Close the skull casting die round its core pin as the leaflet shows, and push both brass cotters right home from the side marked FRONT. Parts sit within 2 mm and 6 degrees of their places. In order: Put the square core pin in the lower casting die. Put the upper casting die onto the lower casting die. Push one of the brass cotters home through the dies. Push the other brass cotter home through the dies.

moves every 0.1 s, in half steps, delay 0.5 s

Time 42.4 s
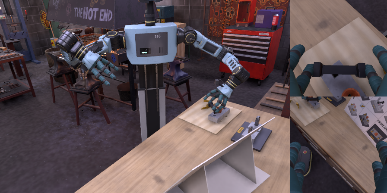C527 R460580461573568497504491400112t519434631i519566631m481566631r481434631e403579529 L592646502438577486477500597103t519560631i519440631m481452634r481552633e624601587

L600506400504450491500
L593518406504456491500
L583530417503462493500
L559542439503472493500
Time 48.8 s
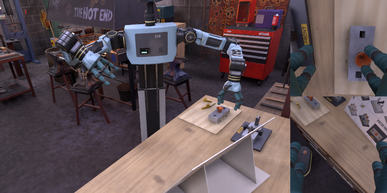C527 R460580461573568497504492400112t519434631i519566631m481566631r481434631e403579529 L605648508494599492430502572077t519547631i519454631m481453631r481546631e631585585

hold
hold
L499518504501498498500
L498536506
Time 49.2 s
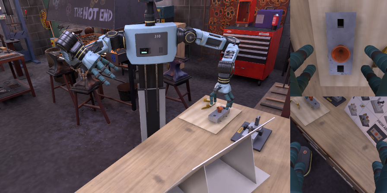C527 R460580461573568497504491400112t519434631i519566631m481566631r481434631e403579529 L601653515500600499431501573077t519547631i519454631m481453631r481547631e630586586

L498556506
L499564504500498500500
L499560504
L499550504
L499530504
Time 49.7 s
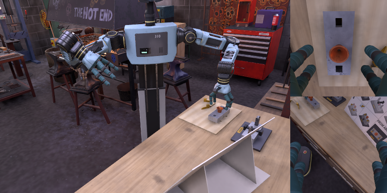C527 R460580461573568497504491400112t519434631i519566631m481566631r481434631e403579529 L600655516500600500431500572077t519547631i519454631m481453631r481547631e630588586

hold
hold
hold
hold
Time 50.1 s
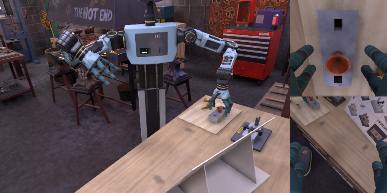C527 R460580461573568497504491400112t519434631i519566631m481566631r481434631e403579529 L600665516500600500430500572077t519547631i519454631m481453631r481547631e628593586

Lt500483500i500514500m500514500r500486500
Lt500482502i500512501m500513501r500488501
Lt500480500i500514500m500514500r500486500
Lt500477495i500514499m500514499r500486499
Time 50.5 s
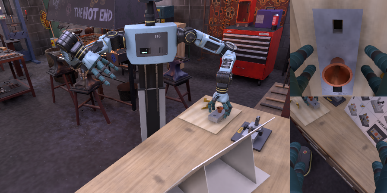C527 R460580461573568497504491400112t519434631i519566631m481566631r481434631e403579529 L600667516500600500430500572077t519547631i519454631m481453631r481547631e627594586

Lt500477494m500514498r500486498
Li500514499r500487498
Lt500480496i500516499r500487498
Lt500482496i500517498m500516499r500487498
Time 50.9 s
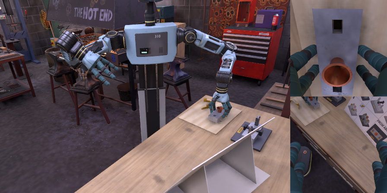C527 R460580461573568497504491400112t519434631i519566631m481566631r481434631e403579529 L600666516500600500430500572054t519533632i519463632m481463632r481534632e627594586

Li500518498
hold
hold
L503476499
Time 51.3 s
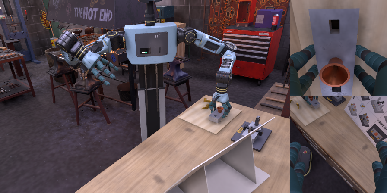C527 R460580461573568497504491400112t519434631i519566631m481566631r481434631e403579529 L600667516501600500430500572052t519529632i519460632m481461632r481530632e627594586

L506452491
L516424470
L528408446
L542402422500498500500
L551410404500494500500
L557422394
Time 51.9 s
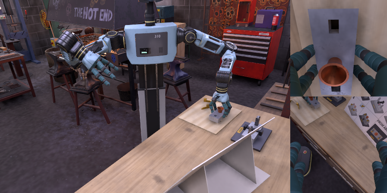C527 R460580461573568497504492400112t519434631i519566631m481566631r481434631e403579529 L601664516500600500430500572052t519528632i519460632m481460632r481529632e628593586

L558436387500494500500
L557448389499496497500
L551460398
L540478421
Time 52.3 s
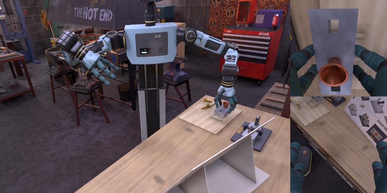C527 R460580461573568497504491400112t519434631i519566631m481566631r481434631e403579529 L608649503500600500429500570052t519528632i519460632m481460632r481529632e627595579

L527494444
L514502469
hold
hold
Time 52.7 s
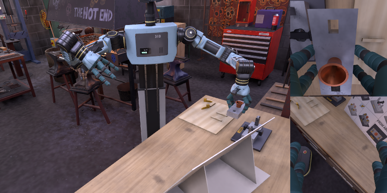C527 R461580461573568497504491400112t519434631i519566631m481566631r481434631e402579529 L617642485500600501427499569052t519528632i519459632m481460632r481529632e621598563

hold
hold
L510494491497500497500
L523494481
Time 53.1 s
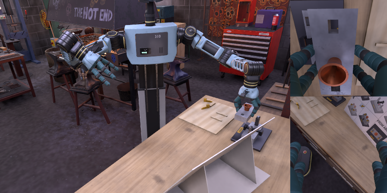C527 R461580461573568497504492400112t519434631i519566631m481566631r481434631e402579529 L620643479500600501427500569052t519528632i519459632m481460632r481529632e617597556

L533496470497500497500
L539500466
L535504471
L525506480
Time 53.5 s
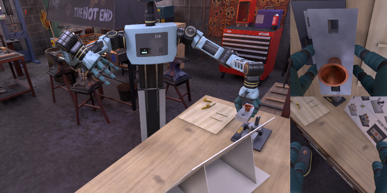C527 R460580461573568497504492400112t519434631i519566631m481566631r481434631e402579529 L620643479501600500427501569052t519528632i519459632m481460632r481529632e617597555

L513510490
L506512496
L502516501
L499520502
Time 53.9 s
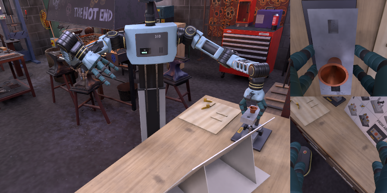C527 R461580461573568497504492400112t519434631i519566631m481566631r481434631e402579529 L627644473502600500427502569052t519528632i519459632m481460632r481529632e614596550

L497530501
L496536500
L496542500
L496542500
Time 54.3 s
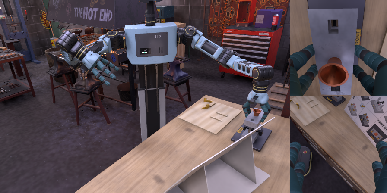C527 R461580461573568497504491400112t519434631i519566631m481566631r481434631e402579529 L628646472502600499427502569052t519528632i519459632m481460632r481529632e613595548

L496534500
L496526500
L496518500
L497514501
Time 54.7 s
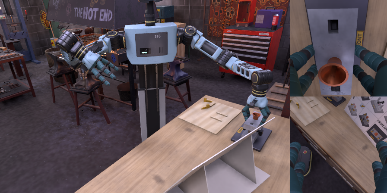C527 R460580461573568497504491400112t519434631i519566631m481566631r481434631e402579529 L628653471502600499427502569052t519528632i519459632m481460633r481529632e611597547

L497510501
L499508504
L499504504
hold
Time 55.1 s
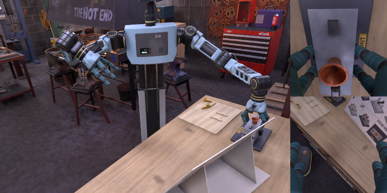C527 R461580461573568497504491400112t519434631i519566631m481566631r481434631e402579529 L628658471502600499427502569052t519528632i519459632m481460633r481529632e610599547

hold
Lt500503500i500492500m500492500r500509500
Lt500524500i500489499m500489499r500514500
Lt500525500i500486498m500486498
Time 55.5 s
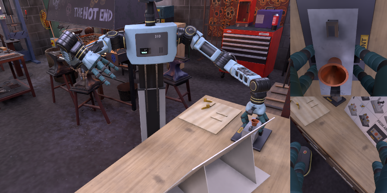C527 R460580461573568497504491400112t519434631i519566631m481566631r481434631e402579529 L628660471502600499427502569052t519528632i519459632m481460632r481529632e609599547

L499502502t500525498r500514499
Lt500509498i500498499m500498499r500511499
Lt500499499i500503500m500503500r500507499
Lt500494500i500505500r500503500
hold
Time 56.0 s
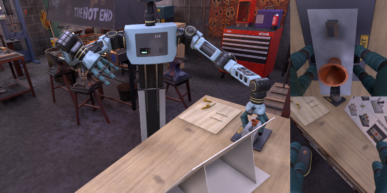C527 R460580461573568497504491400112t519434631i519566631m481566631r481434631e402579529 L628660471502600499427503569070t519540633i519453632m481454632r481537632e609599547

hold
hold
hold
L499474504t500488500i500513500m500511500r500488500
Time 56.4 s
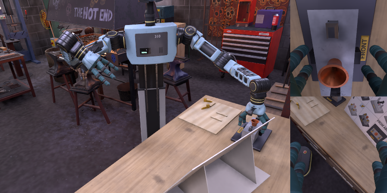C527 R460580461573568497504491400112t519434631i519566631m481566631r481434631e402579529 L628661471502600499427503569088t519553631i519448631m481449631r481548631e609599547

L499444504t500487500
L497406507497502503500t500488500i500513500m500511500r500489500
L495380513494504504500t500488500i500499500m500511500r500489500
L487366527489506511500t500488500i500496500m500512500r500488500
L480366546485510516500t500488500m500512500r500488500e553474556
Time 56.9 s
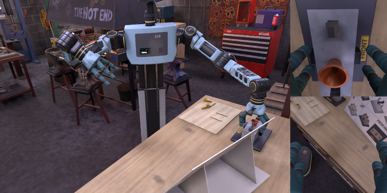C527 R460580461573568497504492400112t519434631i519566631m481566631r481434631e402579529 L628659471502600499427503569071t519544631i519456631m481455631r481544631e609599547

L468382569482514523500t500495500m500511500r500495500
L459402591478518528500t500496500m500506500r500494500
L452430606479520530500i500505500m500504499r500496499
L447454610479520530500t500490498i500517499m500513496r500484496
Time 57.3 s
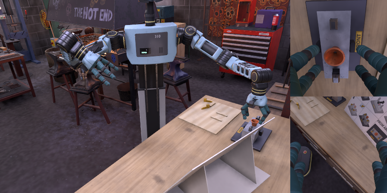C527 R460580461573568497504492400112t519434631i519566631m481566631r481434631e402579529 L627644472501600496428504570054t519530631i519460631m481466631r481533631e614596551

L444476607481520531500t500499500i500511500m500501500r500498500e534474630
L442492602481522531500i500512500e509508618
L441508606482522534500i500508501
L442520614481524536500
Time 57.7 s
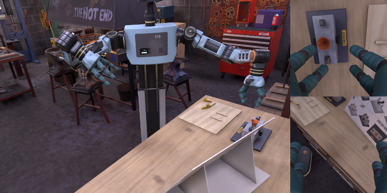C527 R460580461573568497504492400112t519434631i519566631m481566631r481434631e403579529 L621626486486597483435503576046t519523631i519460631m481476631r481524631e625593567

L442534623481522538500t500501500i500504500m500499500
L442544630480522539500
L442556630483522538500
L442564625485522537500
